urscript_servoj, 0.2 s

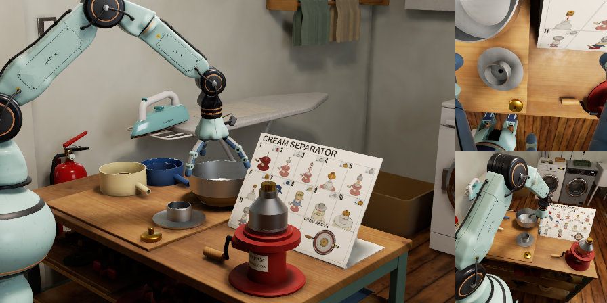R joints 25 37 90 7 46 87, 513 -223 197, 6 3 -100, -44 -89 -6, 142, tips 0 -100 135, 87 50 135, -86 50 135. Torso joints 312. Base. Camera -715 -1511 721, 68 68 -26, 71 -71 0
servoj([0.4325, 0.6378, 1.5758, 0.1273, 0.8106, 1.5155])
rq_move(0)
set_thumb([0.000, -0.100, 0.135])
set_index([0.087, 0.050, 0.135])
set_middle([-0.086, 0.050, 0.135])
set_torso([0.312])
set_base([0.000, 0.000, 0.0000])

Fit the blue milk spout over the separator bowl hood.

servoj([0.3462, 0.6444, 1.5900, 0.1430, 0.7772, 1.5355])
set_index([0.086, 0.050, 0.135])
set_middle([-0.086, 0.050, 0.134])
